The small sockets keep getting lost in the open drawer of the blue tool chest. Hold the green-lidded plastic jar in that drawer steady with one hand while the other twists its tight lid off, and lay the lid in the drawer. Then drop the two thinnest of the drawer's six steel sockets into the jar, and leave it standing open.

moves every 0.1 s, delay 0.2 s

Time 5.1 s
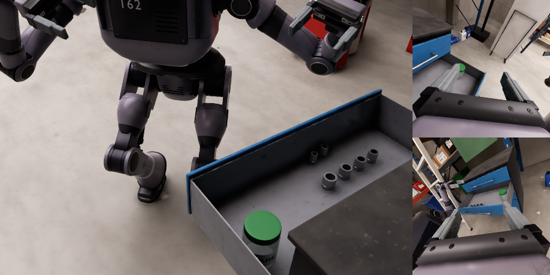C541 R433583448588523459453536419094e363635494 L555589430434533432425483564094e589635501

hold
L497505495
L492513487
L487524478
L483533470
L479538465
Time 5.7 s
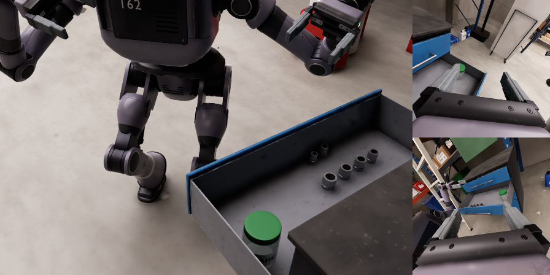C541 R433583448588523459453536419094e363635494 L553592426434533432425483564094e589636501

L478541462
L478541461
L478542461
L478542461501500498500
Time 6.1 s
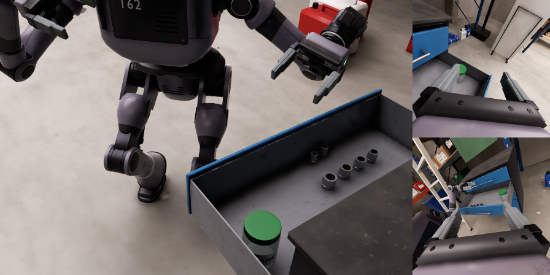C541 R433583448588523459453536419094e363635494 L543610410434533432426482564094e585641500

L479543461503500495500
L480544460506501490500
L482545461511502484500e500482460
L487544464515503478500e497477451
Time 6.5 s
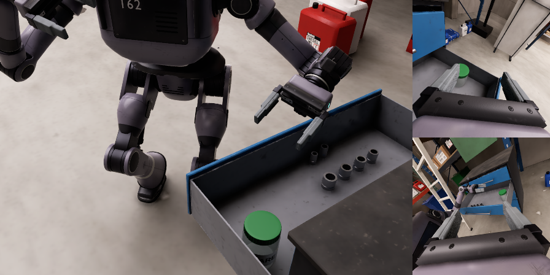C541 R433583448588523458453536419094e363635494 L535626396435538434425484564094e583641495

L492540469518504474500e489476446
L497533473519505473500e480477444
L500523477520506473500e470477443
L501515480521507473500
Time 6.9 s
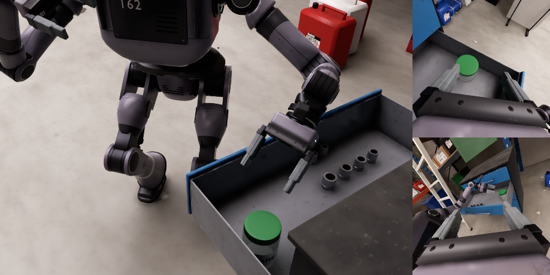C541 R433583448588523458453536420094e363635494 L530644382449569449425494566094e581633476

L501507482521507474500
L501501485521507476500
L500495487520507478500
L500491489516506482500
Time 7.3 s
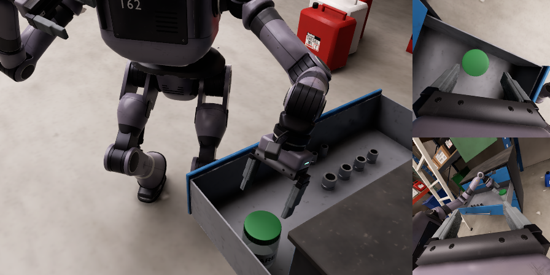C541 R433583448588523458453536419094e363635494 L531650372480596481432500573094e561619448

L500491492512505487500
L501495496507503493500
hold
L501500500500500499500
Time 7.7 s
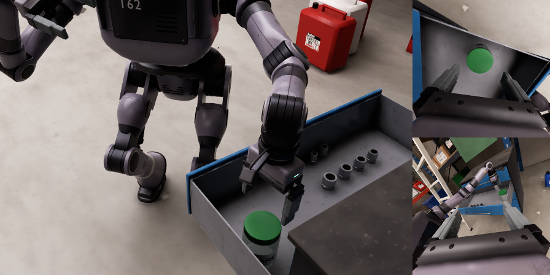C541 R433583448588523458453536419094e363635494 L531647369499600500437499578094e547607439

hold
hold
L499507498
L498518496
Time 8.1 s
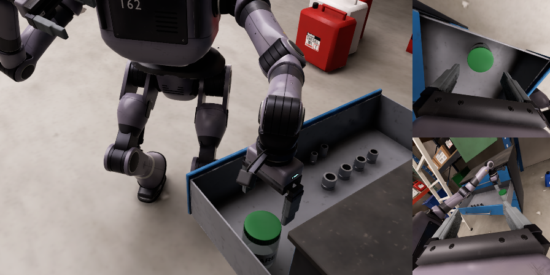C541 R433583448588523459453536419094e363635494 L531647369500600500438500578094e544605438

L497528496
L497531497
L498529498
L499524498500500500460
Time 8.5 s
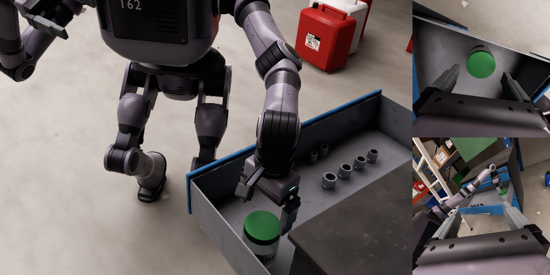C541 R433583448588523459453536419094e363635494 L530655368500600500438500578094e542606438

L500516499500500500460
L500508500500500500460
L500502500500500500460
L500502500500500500490
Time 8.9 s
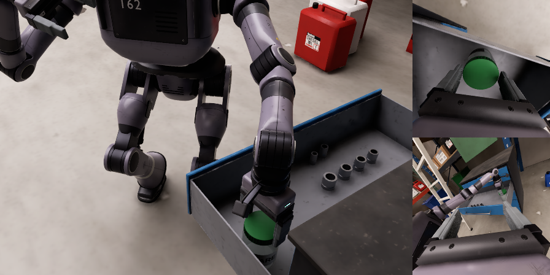C541 R433583448588523459453536419094e363635494 L530663367500600500438500578075e540609438

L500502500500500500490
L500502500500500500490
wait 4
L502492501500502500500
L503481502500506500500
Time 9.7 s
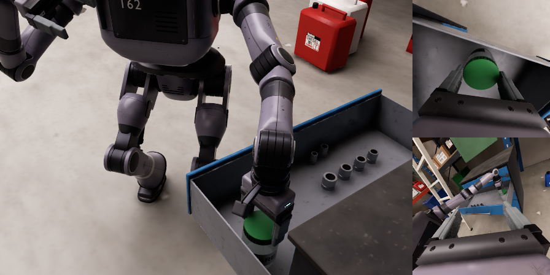C541 R433583448588523459453536419094e363635494 L530663367500600500438500578075e539609438

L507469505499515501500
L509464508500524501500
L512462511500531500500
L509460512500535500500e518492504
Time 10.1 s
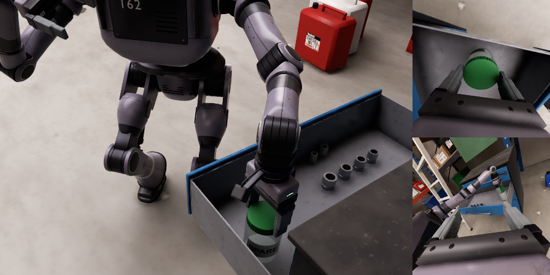C541 R433583448588523459453536419094e363635494 L532654369500600500450500587076e544608439

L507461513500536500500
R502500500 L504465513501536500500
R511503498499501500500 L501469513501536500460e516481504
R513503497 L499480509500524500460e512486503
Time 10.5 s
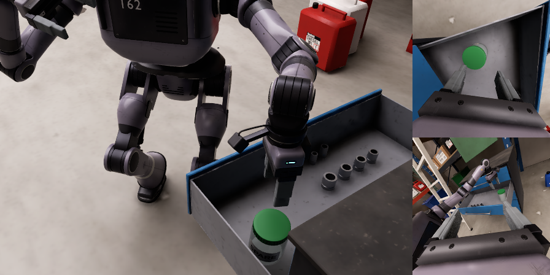C541 R433583448588523459453536419094e363635494 L535637374500600500504500600065e553604441

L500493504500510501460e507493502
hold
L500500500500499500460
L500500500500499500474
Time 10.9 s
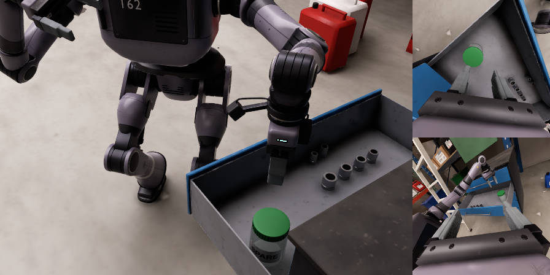C541 R436584447588522458452535420094e364636493 L535632377500600500526500597034e557600442

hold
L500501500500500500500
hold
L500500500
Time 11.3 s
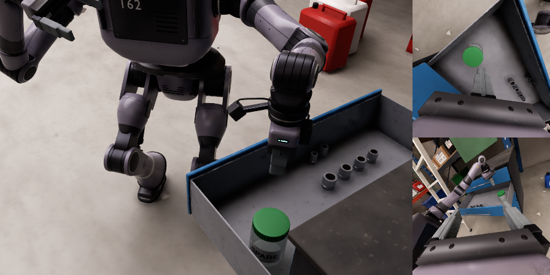C541 R436584447588522458452535420094e364636493 L535632377500600500525500597000e557600442

L500500500500500500540
L499506497500497500540
L498514492500491500540
L498524488500486500540
L499531486500482500540
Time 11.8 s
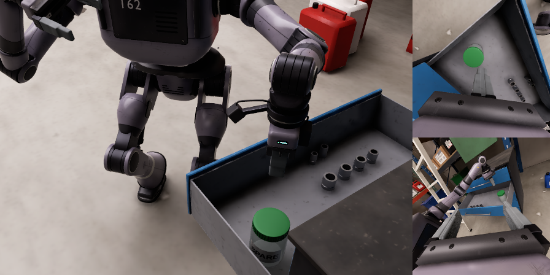C541 R436584447588522458452535420094e364636493 L535634376500600500522500597000e556600441

L500530487500484500540
L499523489500488500540
L499513493500493500535
hold
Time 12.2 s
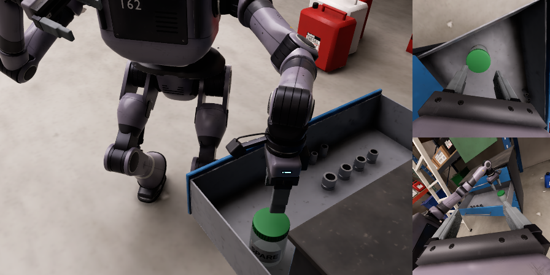C541 R436584447588522458452535420094e364636493 L534645371500600500500500600074e551603440

hold
hold
L500502500
L500511500
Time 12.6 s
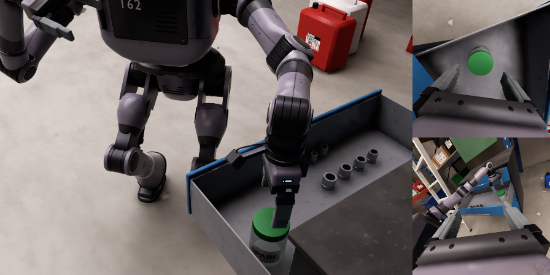C541 R436584447588522458452535420094e364636493 L534647369500600500496500600094e548603439

L501522500
L501529500
L501530500
L500526500
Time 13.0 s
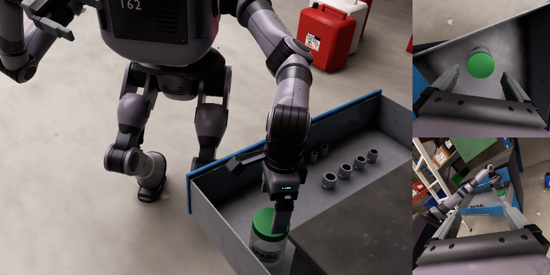C541 R436584447588522458452535420094e364636493 L535655369500600500496500600094e549606440

L500521500500500500460
L500512500500500500460
L500505499500500500460
hold
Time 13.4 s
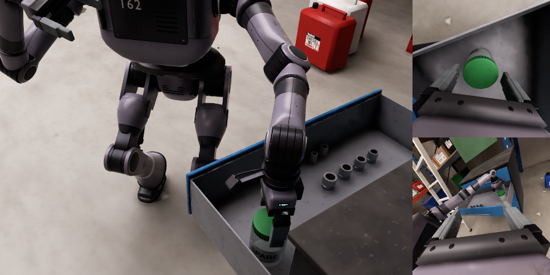C541 R436584447588522458452535420094e364636493 L535663369500600501496499600094e548609440

hold
L500500500500500500460
L500500500500500500490
L500500500500500500490
L500500500500500500490
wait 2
L500490502500502500500
L499479504500506500500
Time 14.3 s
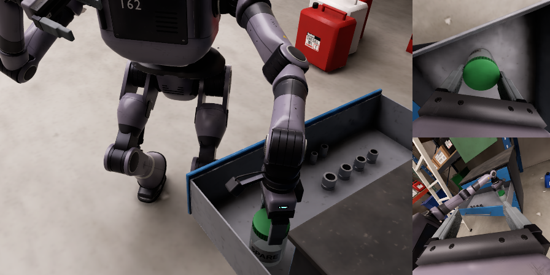C541 R436584447588522458452535420094e364636493 L535664369500600501496499600074e547609440

L498468509499515500500
L496462513500524500500
L493458517500531500500
R502500499 L490457518500534500500
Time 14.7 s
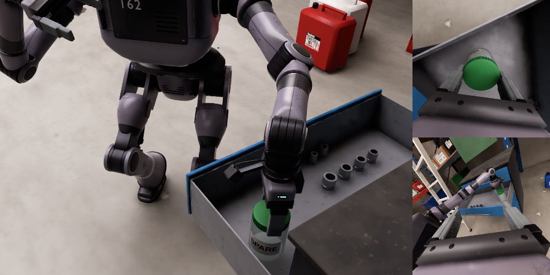C541 R436584447588522458452535420094e364636493 L534655372500600500510500599074e553607441

R513503497 L489460519500535500500
R526507493499501500500 L487463519501536500500e510481502
R540515487493504501500 L485467518501536500500e510476503
R548522482487508502500 L483471518500535500500e510473503
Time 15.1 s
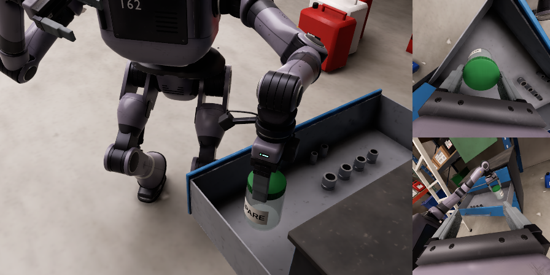C541 R440585446588522458452535420094e367636491 L530638379500600499556500583074e559601443

R552529479484510503500e518513500 L481476517500535500500e507473503
R550533478483511504500e537527506 L479481516500535500500e503477502
R545539477483512505500e545534513 L477485515501535500500e500481501
R542542475485511504500 L477489515501535501500e498487500
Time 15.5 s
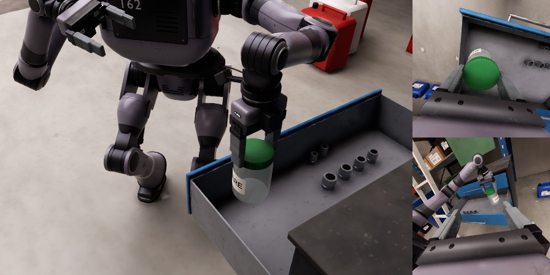C541 R457593439583517447444522420094e374641491 L524627386501600499586500550074e562593444

R536547472489508503500 L477491515500535500500e497487500
R531550471494504502500 L478494514500534500500e497489500
R525551471498502501500 L479496513500532500500
R519548473 L479498512500529500500
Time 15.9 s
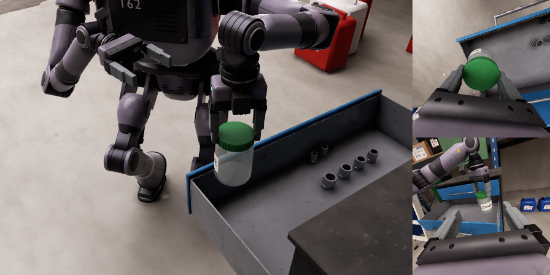C541 R474609429574509433433502426094e390653496 L514622392500600500600500502074e561586444

R513539478500501500500 L479502513500528500500
R507527484 L478503513501528500500
R503514492 L482504511501523500500
L488504507500516500500
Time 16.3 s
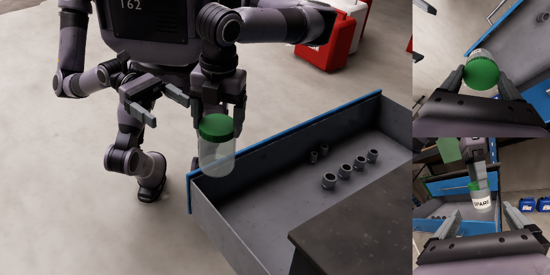C541 R483628418572509432431500427094e396656500 L506622398500600499591499459074e559585443

L494502503500508501500
L498500501500503500500
hold
L500500500
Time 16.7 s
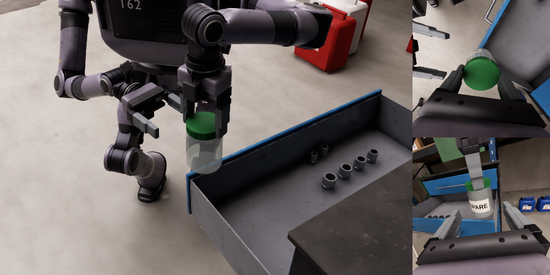C541 R484632417572509431431500427094e396656500 L500623401500600500578500438074e557585442

hold
Re494496495
Re489493492
R501500499e489492490
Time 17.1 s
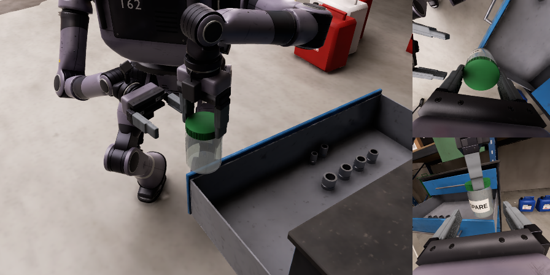C541 R484632417572509431431500428094e396656500 L500623401500600500578500437074e557585442

R509504492e501493489
R520508484
R528509477
R530508474
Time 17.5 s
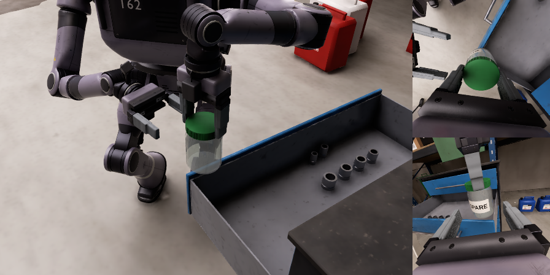C541 R485632415572509431431500428094e393653496 L500623401500600500578500438074e557586442

R529506473
R528504473
R524503477
R520502482500500500481
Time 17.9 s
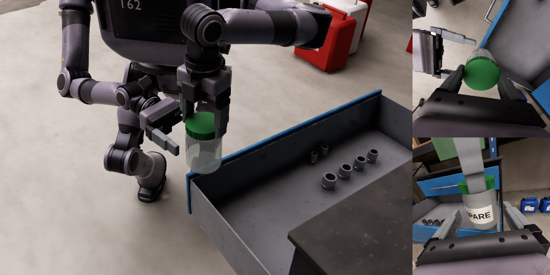C541 R498636404572509432431500427094e408647487 L500623401500600500578500438074e557585442

R512501489
R505500495
hold
hold
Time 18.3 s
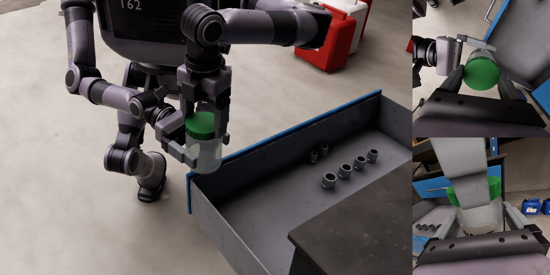C541 R505637397572508432431500427094e413643483 L500623401500600500578500438074e557585442

hold
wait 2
R500500500500500500490 L500500500500494500500
L500500500500488500500
L500499499499479500500
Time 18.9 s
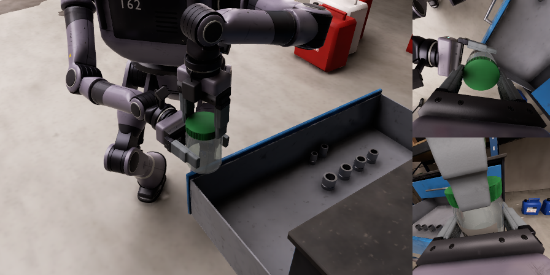C541 R505637397572509432431500427082e413643483 L500623401500600500578500438074e557585442

L500499499499470500500
L500499500499458501500
R499500498 L501500499499446500500
L501500499499440500500e501495501
